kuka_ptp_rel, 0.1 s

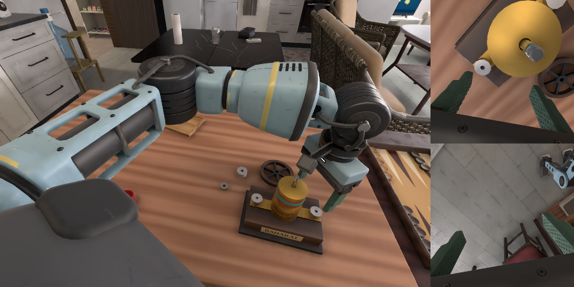R joints 136 34 56 132 63 97 8, 14 -527 1052, 0 0 -100, 0 100 0, 110. L joints 120 18 -91 86 -89 89 -145, 542 56 907, 1 0 -100, 54 84 0, 81. Torso joints 384. Base. Head 40 42. Camera 187 53 1294, 57 47 -67, 64 -77 0

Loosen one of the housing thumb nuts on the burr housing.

R: PTP_REL {A1 -0.01, A2 -0.03, A3 -0.03, A4 0.05, A5 -0.02, A6 0.00, A7 -0.03}
L: PTP_REL {A1 -0.12, A2 -0.25, A3 0.08, A4 1.23, A5 -0.21, A6 -0.11, A7 -2.39}
L: GRIP(41.4)
